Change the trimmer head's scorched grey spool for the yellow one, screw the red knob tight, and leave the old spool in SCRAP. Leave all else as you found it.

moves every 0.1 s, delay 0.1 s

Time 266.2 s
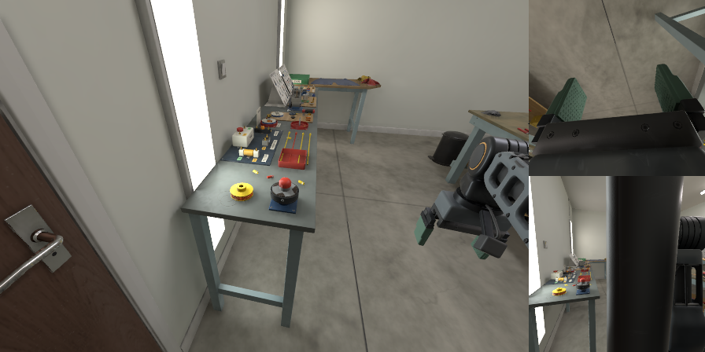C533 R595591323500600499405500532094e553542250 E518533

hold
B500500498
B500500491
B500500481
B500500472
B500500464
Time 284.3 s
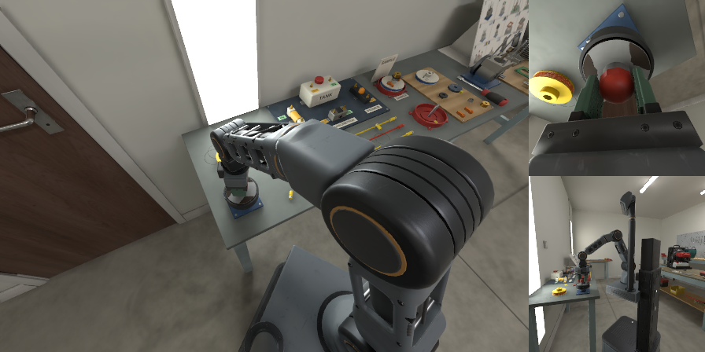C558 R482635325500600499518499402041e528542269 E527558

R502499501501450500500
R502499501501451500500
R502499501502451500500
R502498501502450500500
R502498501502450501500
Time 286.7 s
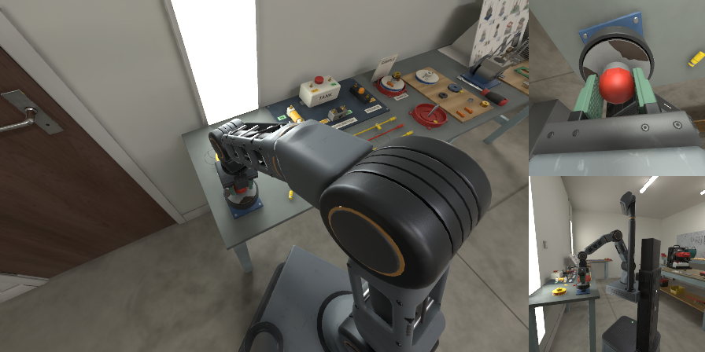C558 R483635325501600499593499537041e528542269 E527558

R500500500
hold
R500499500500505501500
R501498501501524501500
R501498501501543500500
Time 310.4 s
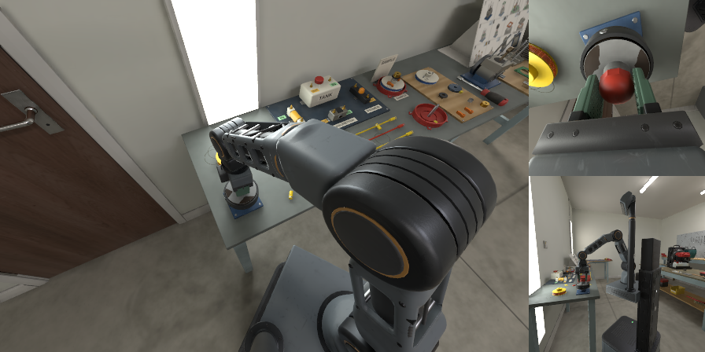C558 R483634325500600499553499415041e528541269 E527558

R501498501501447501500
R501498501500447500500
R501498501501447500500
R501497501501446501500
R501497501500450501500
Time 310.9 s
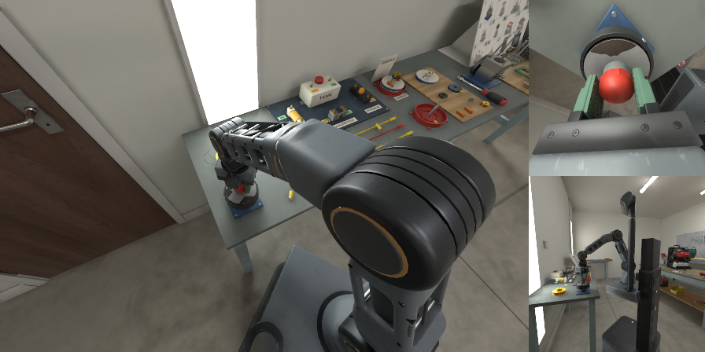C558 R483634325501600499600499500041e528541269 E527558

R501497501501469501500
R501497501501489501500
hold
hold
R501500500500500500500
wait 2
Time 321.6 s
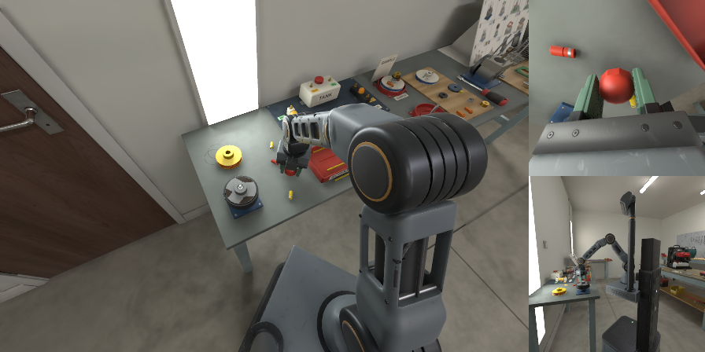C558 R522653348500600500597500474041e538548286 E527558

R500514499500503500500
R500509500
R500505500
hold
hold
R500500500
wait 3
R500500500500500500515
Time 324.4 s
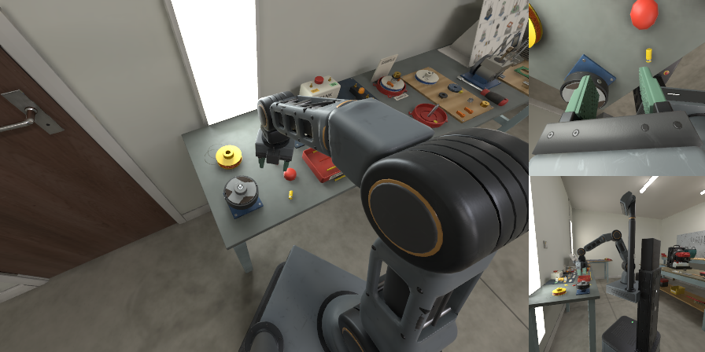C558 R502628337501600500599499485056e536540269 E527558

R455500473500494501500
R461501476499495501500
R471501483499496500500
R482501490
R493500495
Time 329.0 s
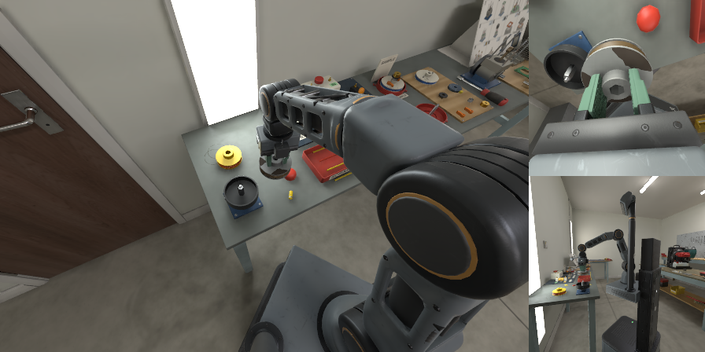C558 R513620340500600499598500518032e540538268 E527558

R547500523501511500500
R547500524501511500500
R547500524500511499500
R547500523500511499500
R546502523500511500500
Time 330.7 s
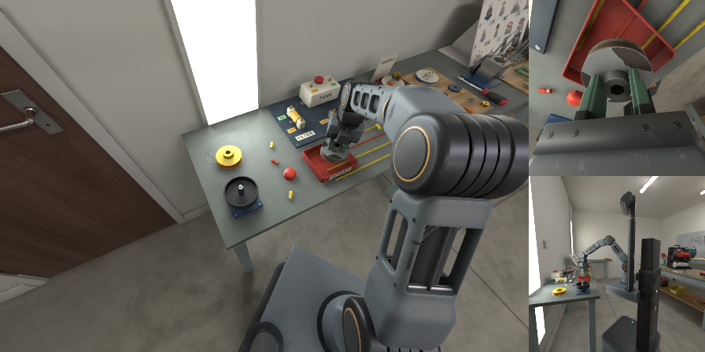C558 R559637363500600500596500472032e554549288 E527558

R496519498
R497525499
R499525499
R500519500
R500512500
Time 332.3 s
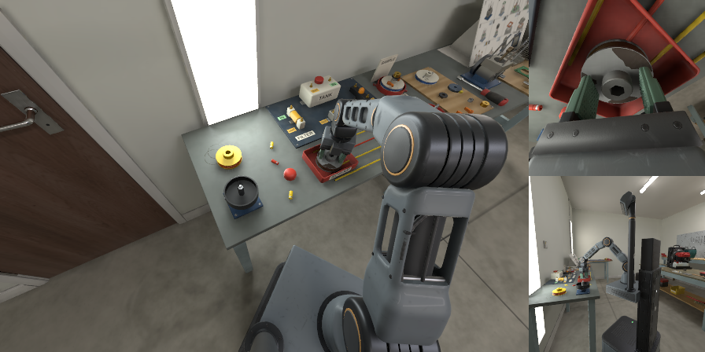C558 R557648363500600500596500472056e553552292 E527558

R495480500
R488481500
R473487502500499500500
R459492503500498500500
R450497503
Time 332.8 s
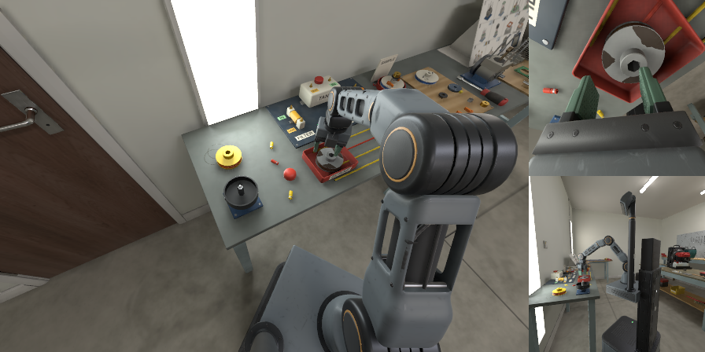C558 R546640364501600500596499474056e549550289 E527558

R447499503500498501500
R446500504500498501500
R446500503500498500500
R447500503500498500500
R447500503500498501500
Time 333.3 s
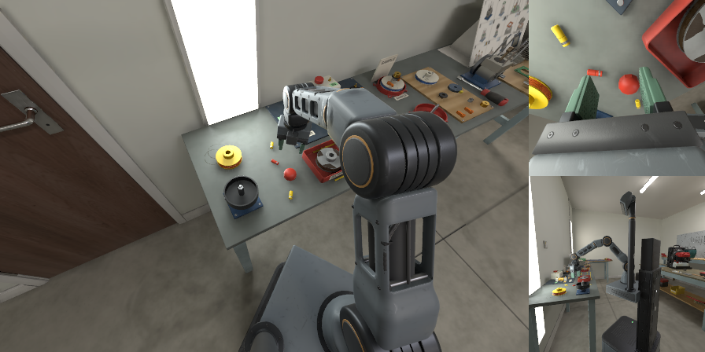C558 R516639365501600500597499477056e536554292 E527558

R447501503500498501500
R446500503500498500500
R446500503500498500500
R447500504500498501500
R449500503500498501500
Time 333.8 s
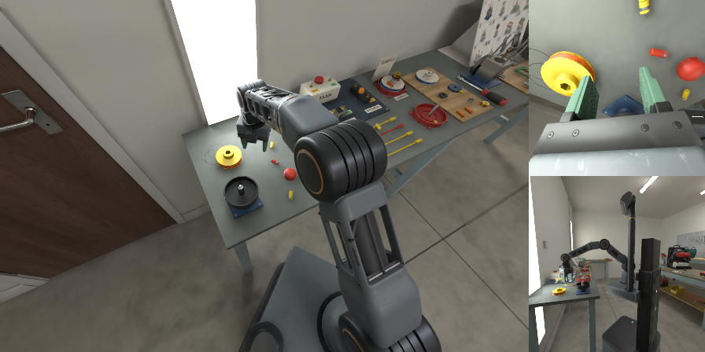C558 R486640367500600500598500481056e522563296 E527558

R453500503
R464500502500499500500
R476500501
R489500501500499501500
R497500500
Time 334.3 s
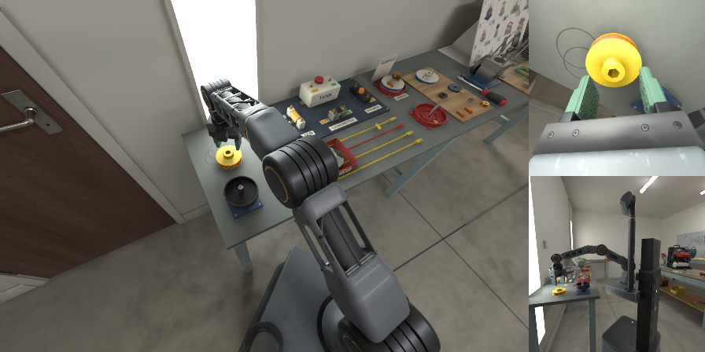C558 R469640368500600500599500483056e513574299 E527558

hold
hold
R500504499500493500500
R499507498500485500500
R499508497500482500500
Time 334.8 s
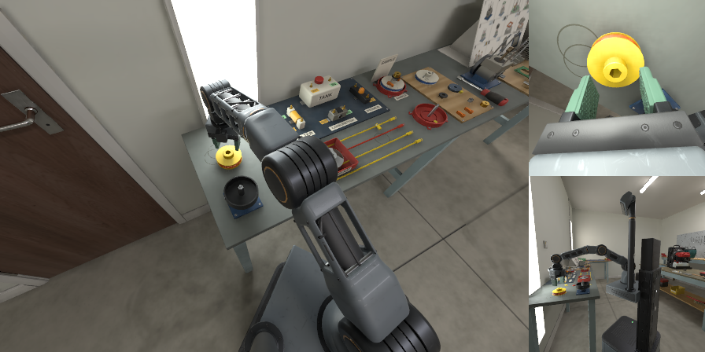C558 R468641368500600499600500494056e513573299 E527558

R499508497500482500500
R499508498501483500500
R499509498501483500500
R499509499500483500500
R500510499500485500500
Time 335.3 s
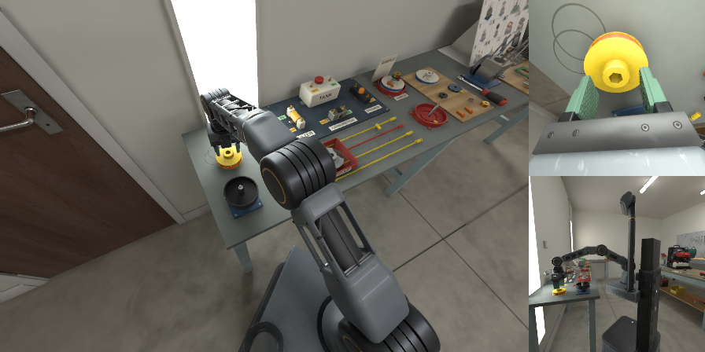C558 R468646367500600500596500528056e513574298 E527558

R500512500500492500500
R500512500
R500507500500500500500
hold
hold
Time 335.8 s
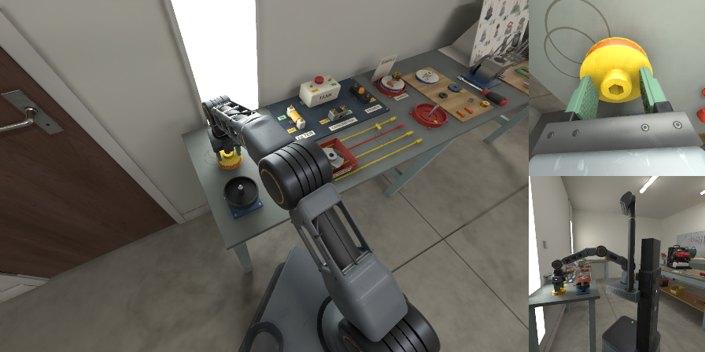C558 R468650366500600500594500535056e512576299 E527558

R500500500
R500500500500500500460
R500500500500500500460
R500500500500500500460
R500500500500500500460
R500500500500500500460
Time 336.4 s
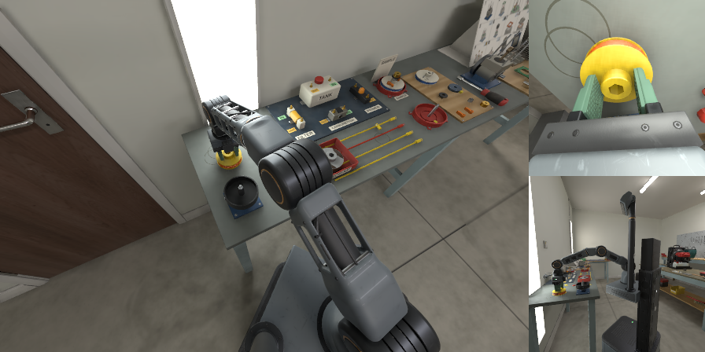C558 R468651366500600500594500535034e512576299 E527558

R500500500500500500466
R501499500
R501492500
R500483499
R500470498500499500500
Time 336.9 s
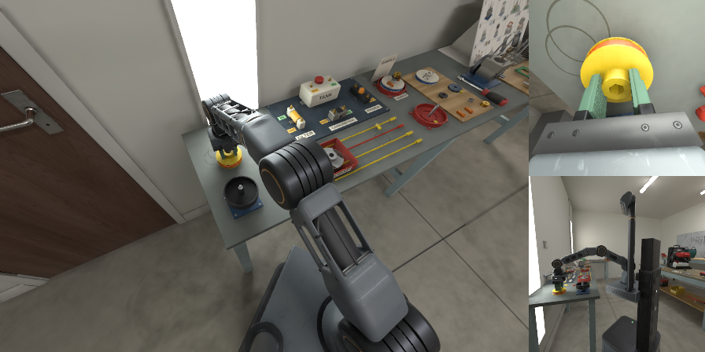C558 R468647366500600500594500535032e513574298 E527558

R502461496500498500500
R504456491500498500500
R505456485500498500500
R508464477500498500500
R511475470499498500500
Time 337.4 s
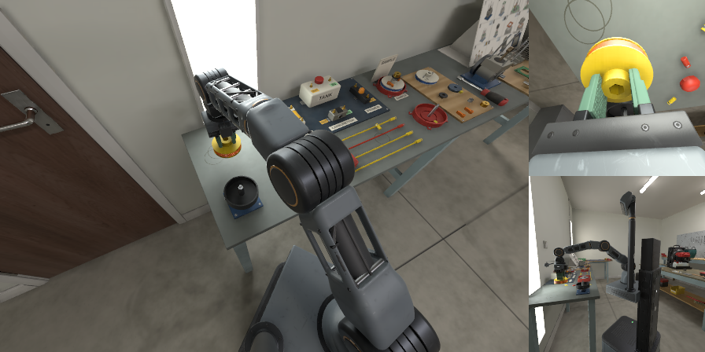C558 R470625360500600500592500538032e517561290 E527558

R513486463499498500500
R514495458500498500500
R516499455500498500500
R516500455499498499500
R515502459499498499500
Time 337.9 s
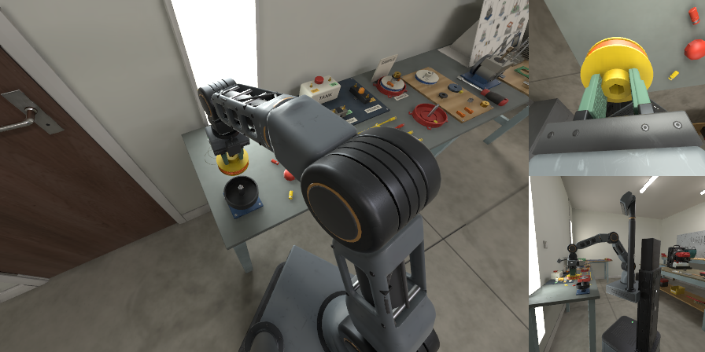C558 R479622336500600500591500542032e526544273 E527558

R512505465
R508508477500499500500
R504509488
R502506496
R501502499
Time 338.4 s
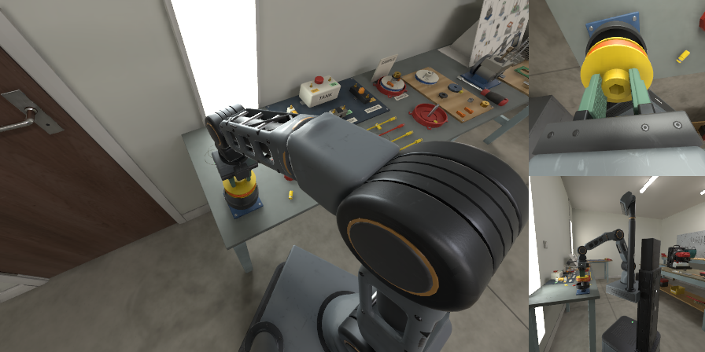C558 R483626325500600500590500544032e530540266 E527558

hold
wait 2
R499502500
R499504501
R499505501
R500505500
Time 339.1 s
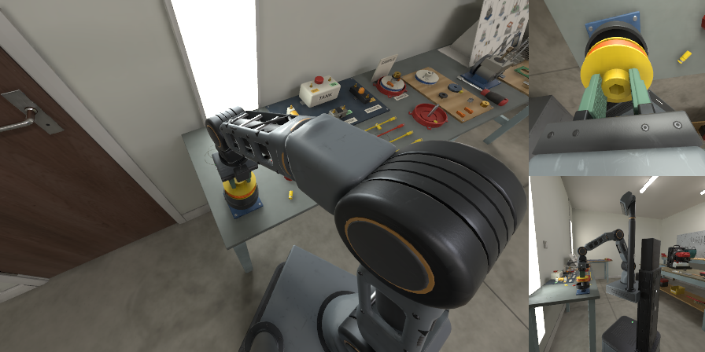C558 R483627325500600500590500544032e530540266 E527558

R500505500
R500505500
R500506500
R500506500
R500505501
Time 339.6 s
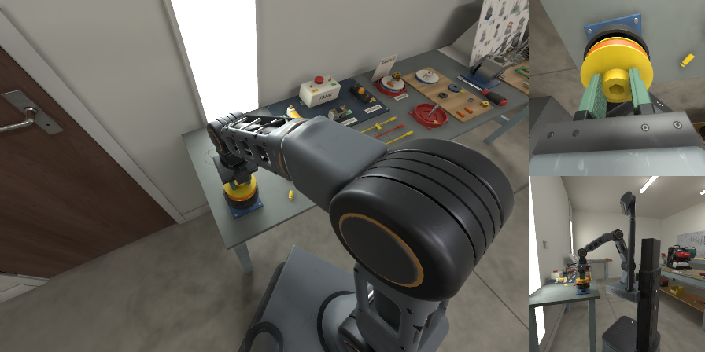C558 R482630325500600500590500544032e529541268 E527558

R500506501
R500506501
R500505501
R500505501
R500505501
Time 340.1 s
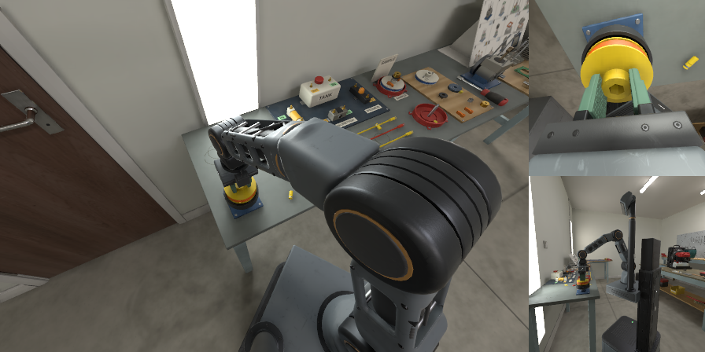C558 R483633325500600500590500544032e528541268 E527558

R500505501
R500505501
R500506501
R500506502
R500505502
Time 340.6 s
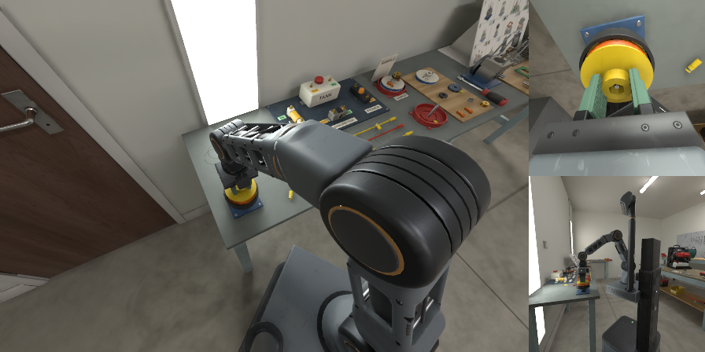C558 R483636325500600500590500544032e527542270 E527558

R500505502
R500505502
R500505502
R500500500500500500500
R500498501
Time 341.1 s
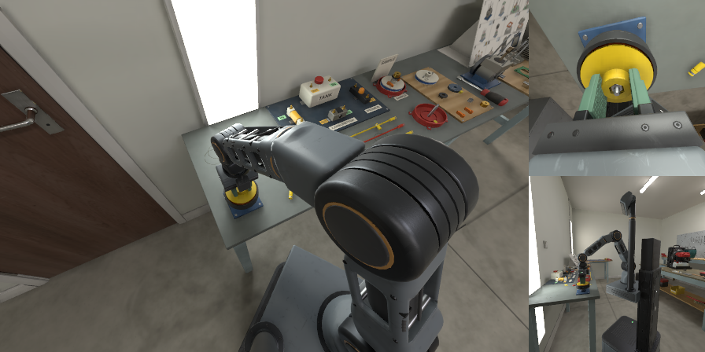C558 R483639325500600500590500544032e527543270 E527558

hold
R500499501
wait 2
R500499501501500500526
R500499502
hold
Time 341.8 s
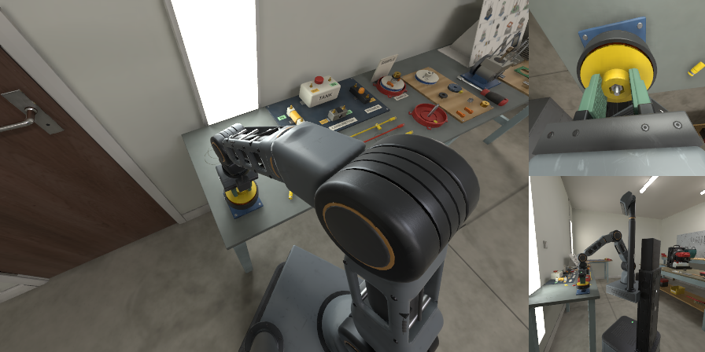C558 R482638325501600500590500544036e527542270 E527558

hold
hold
hold
hold
R500493499
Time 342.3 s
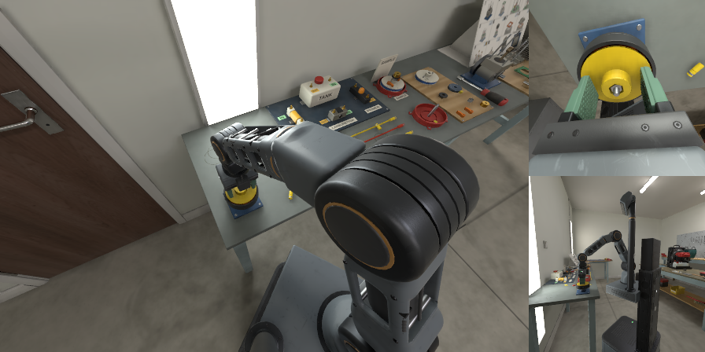C558 R482638325501600500590499544058e527542270 E527558

R500484500
R503479501500502500500
R507479503500505500500
R517484510500509500500
R528490517500513500500
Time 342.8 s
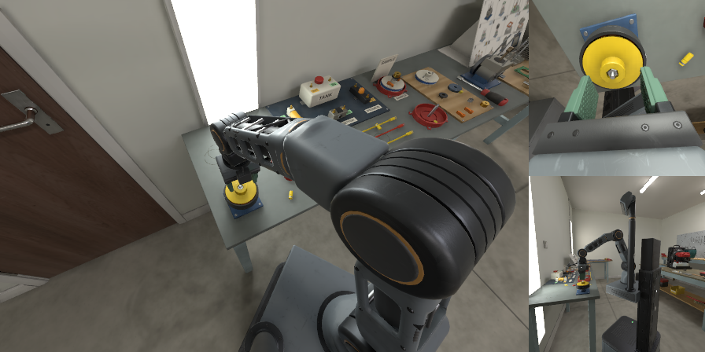C558 R486629328500600500593499537058e531540267 E527558

R536496521499515500500
R540499523500517500500
R541500524500517500500
R541500523500517500500
R539505523500517500500
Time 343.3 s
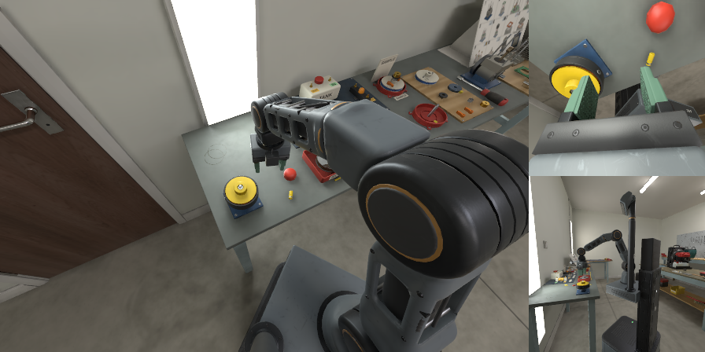C558 R508628340500600499600500506058e538540271 E527558

R537512522500517499500
R529522517500516499500
R520531512501515500500
R511530507501512500500
R505523502500509499500
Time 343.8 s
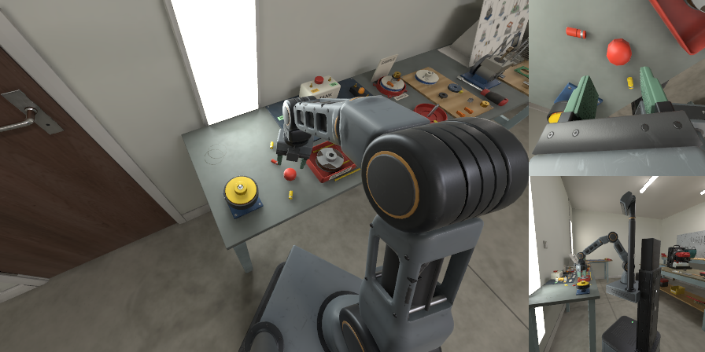C558 R521640348500600500597500477058e540544280 E527558

R501512500500505499500
hold
R500500500
hold
R500501500
R500507500
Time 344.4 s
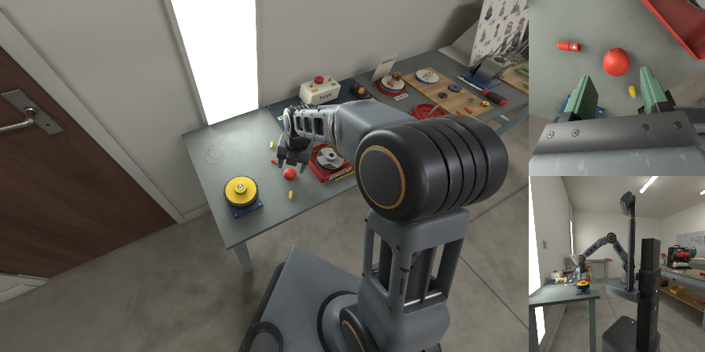C558 R522643349500600500596499472058e540545282 E527558

R500515500
R500522500
R501525500
R501522500
R500517500
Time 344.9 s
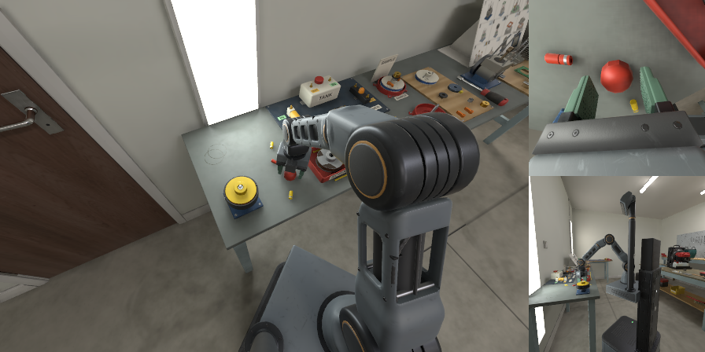C558 R522654348500600499596499472058e538549287 E527558

R500509500
R500503500
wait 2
R500500500500500500460
R500500500500500500460
R500500500500500500460
hold
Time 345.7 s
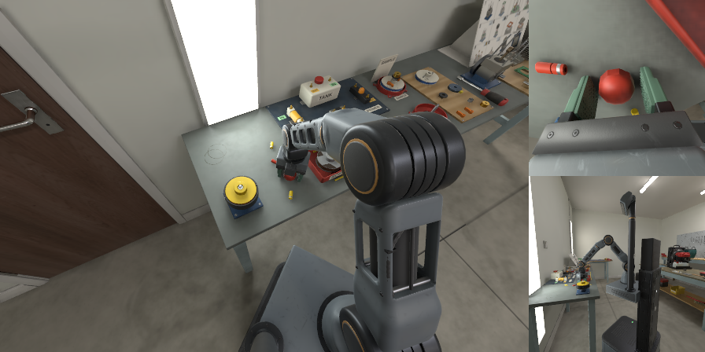C558 R522657348500600500596499472057e538550288 E527558

R500499500500500500460
R500499500500500500460
R500500500500500500490
R500500500500500500490
R500497500500499500490
R500489500500498500500
